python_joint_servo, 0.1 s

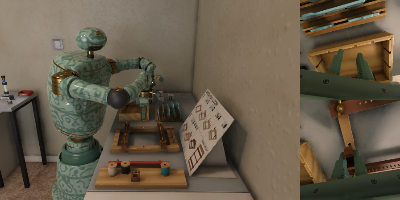R joints 99 14 -86 105 124 -115 110, 442 -4 104, -1 0 -100, 31 -95 0, 17. L joints 99 66 -82 134 129 -115 -85, 396 262 127, 0 0 -100, -19 -98 0, 30. Torso joints 208. Base. Camera 797 -1134 602, -26 91 -32, 96 27 1
right.servo_j([1.724, 0.252, -1.509, 1.840, 2.157, -2.001, 1.927])
right.gripper.move(0.017)
left.servo_j([1.730, 1.159, -1.426, 2.341, 2.258, -2.014, -1.479])
left.gripper.move(0.030)
torso.move(0.208)
base.move(0.000, 0.000, 0.000)

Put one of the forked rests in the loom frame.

right.servo_j([1.713, 0.251, -1.512, 1.840, 2.143, -1.997, 1.924])
right.gripper.move(0.000)
